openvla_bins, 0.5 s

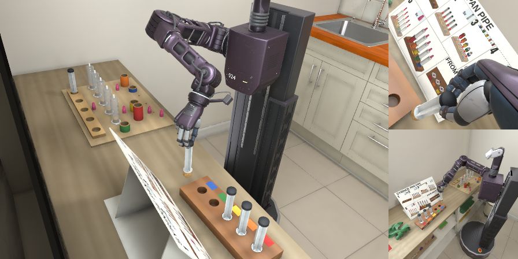R -15 37 961, -6 82 57, -58 44 -69, 21, tips 12 22 104, 20 55 105, 5 55 105, -9 36 47, -18 35 42. Base. Camera 765, 6 -82 -56

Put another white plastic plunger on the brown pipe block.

184 170 87 130 127 127 18 128 128 128 128 128 128 128 128 128 128 128 128 128 128 128 128 128 128
